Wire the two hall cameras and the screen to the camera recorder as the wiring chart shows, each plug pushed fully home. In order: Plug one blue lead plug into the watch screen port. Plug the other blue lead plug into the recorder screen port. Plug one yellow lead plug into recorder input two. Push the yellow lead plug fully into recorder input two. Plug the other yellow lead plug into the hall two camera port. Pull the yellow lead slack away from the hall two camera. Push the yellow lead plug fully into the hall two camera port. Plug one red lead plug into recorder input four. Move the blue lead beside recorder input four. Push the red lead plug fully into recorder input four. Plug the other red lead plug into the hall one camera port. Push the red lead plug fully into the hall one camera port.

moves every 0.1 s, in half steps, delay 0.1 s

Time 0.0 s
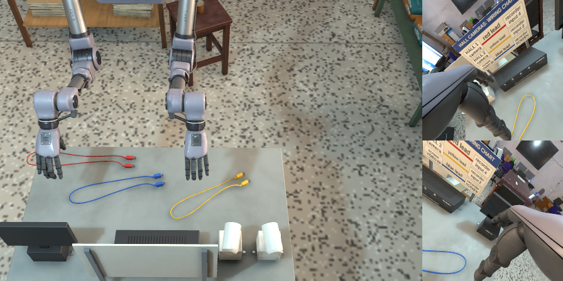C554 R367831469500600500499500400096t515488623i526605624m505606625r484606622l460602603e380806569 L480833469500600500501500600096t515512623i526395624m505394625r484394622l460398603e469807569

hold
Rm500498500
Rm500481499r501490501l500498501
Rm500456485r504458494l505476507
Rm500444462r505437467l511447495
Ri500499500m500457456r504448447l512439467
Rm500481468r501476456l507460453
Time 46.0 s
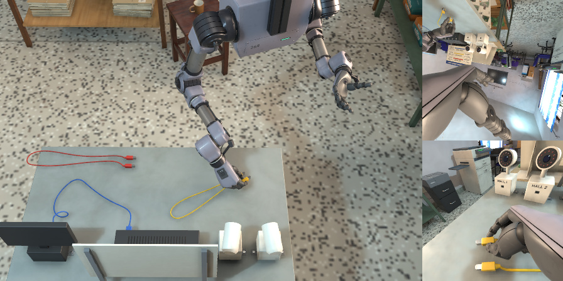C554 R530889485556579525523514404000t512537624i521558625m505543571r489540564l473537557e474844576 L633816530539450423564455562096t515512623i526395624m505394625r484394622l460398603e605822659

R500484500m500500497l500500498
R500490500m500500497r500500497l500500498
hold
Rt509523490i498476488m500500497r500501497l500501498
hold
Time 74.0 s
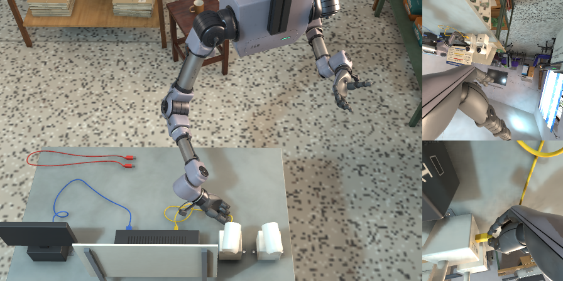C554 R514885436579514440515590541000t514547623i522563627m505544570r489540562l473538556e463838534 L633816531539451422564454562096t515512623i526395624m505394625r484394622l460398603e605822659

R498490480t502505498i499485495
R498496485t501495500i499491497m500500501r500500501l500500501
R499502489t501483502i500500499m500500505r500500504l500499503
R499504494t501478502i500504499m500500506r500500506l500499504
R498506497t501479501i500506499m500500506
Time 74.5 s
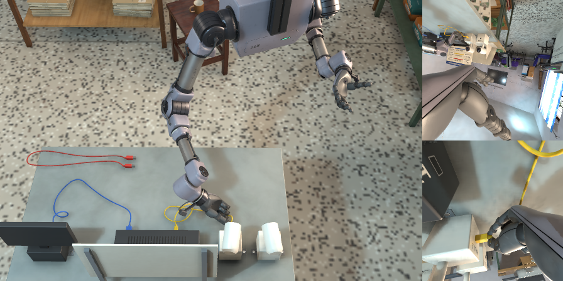C554 R514886436578514440515590540000t514544623i522563626m505544569r489540562l473538556e463838535 L633816531539451423564454562096t515512623i526395624m505394625r484394622l460398603e605822659

R499506503t500489500i500504499m500500504r500500503l500500502
R500504512t500497500i500502500m500500503r500500502
R496500521
R489500525i500499500
R481500524i500499500r500500499
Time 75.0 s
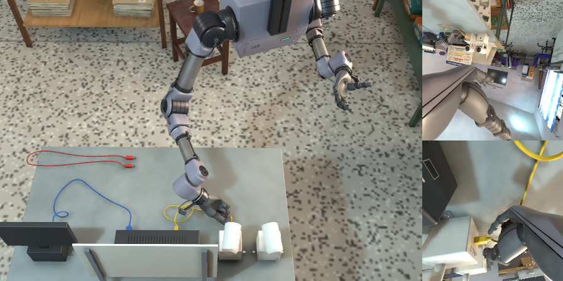C554 R514887437578513439515591539017t515525624i522569625m505544576r489540567l473538559e462838537 L633816530539450423564455562096t515512623i526395624m505394625r484394622l460398603e605822659

R472500524
R463498523m500500499
R454490524
R453474526
R457456529498498501500m500500499
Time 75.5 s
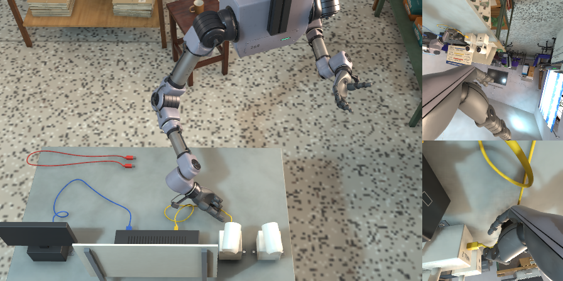C554 R506886444578513439515591539016t515525625i522568625m505544575r489540567l473538559e452834543 L633816530539450423564454562096t515512623i526395624m505394625r484394622l460398603e605822659

R466442533495496503500
R479446537488488507500
R494474538473474517500
R500500537461462524500
R502512536456458527500
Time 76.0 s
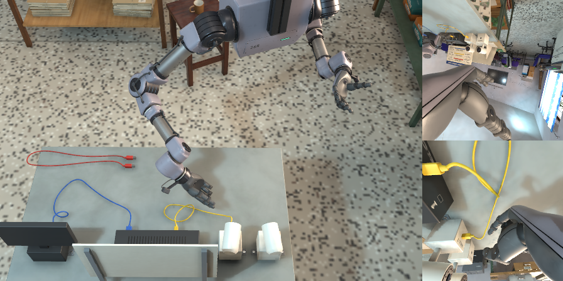C554 R498875453582513445505595530016t515525625i522568625m505544574r489540567l473538559e434821548 L633816530539450423564455562096t515512623i526395624m505394625r484394622l460398603e605822659

R500510532457458529500
R498510533457458529500
R501510534457458529500
R501508534458458528500
R501506534458458528500
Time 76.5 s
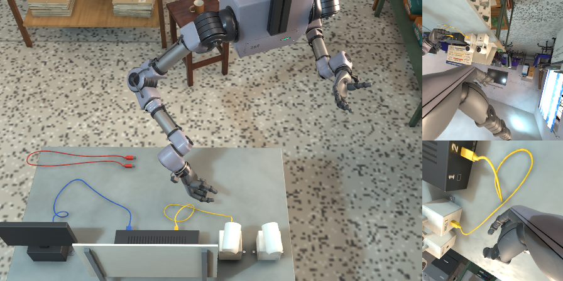C554 R499878463594521474475596486016t515525625i522568625m505544574r489540567l473538559e432820555 L633816530539450423564455562096t515512623i526395624m505394625r484394622l460398603e605822659

R501508534457456529500
R502508536458458528500
R503506535458458528500
R502506536457456529500
R502506536458458528500
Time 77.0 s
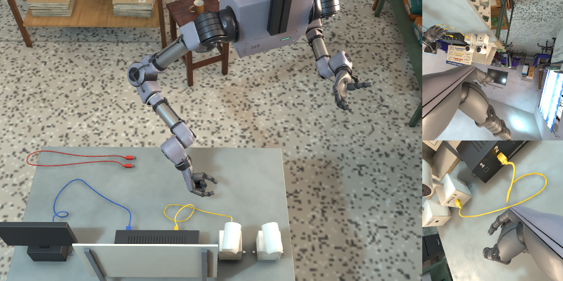C554 R499880473591540499467574441016t515525625i522568625m505544574r489540567l473538559e432819562 L633816530539450423564455562096t515512623i526395624m505394625r484394622l460398603e605822659

R504506537460458527500
R504506537458458528500
R503506537458458528500
R502504533463462525500
R502502529470468521500
